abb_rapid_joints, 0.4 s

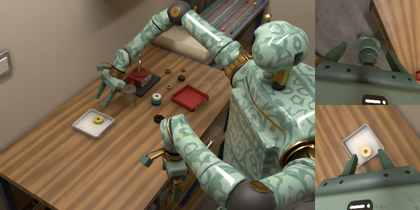R joints -44 128 0 86 6 22 -88, 544 -477 98, 53 24 -81, 40 -91 -1, 57. L joints 123 30 -106 115 138 -94 108, 399 101 237, 0 0 -100, 0 -100 0, 110. Torso joints 334. Base. Camera 628 762 1118, -20 -74 -64, -97 22 4
T_ROB_R: MoveAbsJ [-44.2,127.6,0.4,86.0,6.2,21.9,-88.2], vmax, fine, tool0;
T_ROB_R: g_MoveTo 57.3;
T_ROB_L: MoveAbsJ [123.4,30.5,-106.3,115.5,138.0,-94.2,108.0], vmax, fine, tool0;
T_ROB_L: g_MoveTo 110.0;
Set_torso [334.2];
Set_base [0.0,0.0,0.0];

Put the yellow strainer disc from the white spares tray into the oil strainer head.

T_ROB_R: MoveAbsJ [-59.8,128.2,13.1,80.0,8.4,17.6,-88.9], vmax, fine, tool0;
